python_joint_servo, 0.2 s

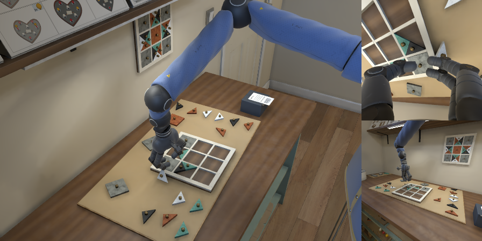R joints 103 22 -124 94 -74 7 105, 787 -186 80, -4 -24 -97, 58 79 -21, 20, tips 0 -22 159, 15 21 160, -15 21 160. Torso joints 776. Base. Camera 444 764 1004, 24 -77 -58, -96 -29 -1
arm.servo_j([1.804, 0.388, -2.171, 1.645, -1.289, 0.125, 1.826])
arm.gripper.move(0.020)
arm.move_thumb(0.000, -0.022, 0.159)
arm.move_index(0.015, 0.021, 0.160)
arm.move_middle(-0.015, 0.021, 0.160)
torso.move(0.776)
base.move(0.000, 0.000, 0.000)

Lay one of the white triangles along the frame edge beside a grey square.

arm.servo_j([1.802, 0.311, -2.197, 1.582, -1.310, 0.164, 1.991])
arm.gripper.move(0.021)
